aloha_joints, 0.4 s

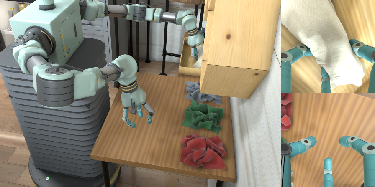R joints 109 51 -117 125 -126 82 67, 462 -239 111, 26 0 -97, -93 26 -25, 50, tips 0 -33 146, 29 16 146, -28 17 147. L joints 66 45 -61 57 -137 79 -14, 679 448 27, 41 1 -91, 91 0 41, 62, tips 0 49 147, 26 -21 145, -26 -22 144. Torso joints 265. Base. Camera 618 -999 846, -16 77 -62, 98 20 0
[1.160, 0.785, -1.071, 0.998, -2.383, 1.371, -0.236, 0.44, 0.000, 0.049, 0.147, 0.026, -0.021, 0.145, -0.026, -0.022, 0.144, 1.897, 0.884, -2.035, 2.183, -2.196, 1.435, 1.177, 0.35, 0.000, -0.033, 0.146, 0.029, 0.016, 0.146, -0.028, 0.017, 0.147, 0.265, 0.000, 0.000, 0.000]

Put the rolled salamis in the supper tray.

[1.163, 0.789, -1.075, 1.008, -2.389, 1.374, -0.228, 0.33, 0.000, 0.031, 0.144, 0.020, -0.012, 0.143, -0.021, -0.012, 0.143, 1.897, 0.885, -2.034, 2.184, -2.196, 1.436, 1.177, 0.35, 0.000, -0.034, 0.146, 0.028, 0.016, 0.146, -0.028, 0.016, 0.146, 0.265, 0.000, 0.000, 0.000]
